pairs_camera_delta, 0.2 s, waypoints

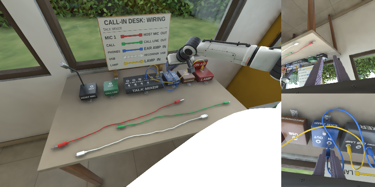R 186 -159 750, -13 16 98, -98 16 -15, 14. L -490 222 255, 13 -19 97, -99 -11 11, 32. Base. Head -33 46. Camera 532, 0 -69 -72

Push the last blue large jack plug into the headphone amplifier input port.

R: position x=+0 y=+6 z=+6 grip=-14 | L: position x=+0 y=+0 z=+0 | base forward=+0 left=+0 turn_left=+0.0 | head pan=+0.1 tilt=-0.1
